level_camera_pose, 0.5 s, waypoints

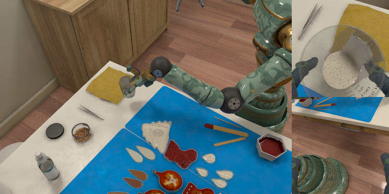R 151 570 941, 5 61 -79, -98 20 9, 83, tips 0 -50 96, 0 49 97. L -92 691 632, -67 72 19, 27 0 96, 48, tips 0 31 96, 0 -28 97. Camera 785, -3 76 64, 100 4 0
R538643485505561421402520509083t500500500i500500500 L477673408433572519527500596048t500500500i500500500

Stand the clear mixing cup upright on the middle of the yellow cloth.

L462681430431571509514501599033t500491499i500513498
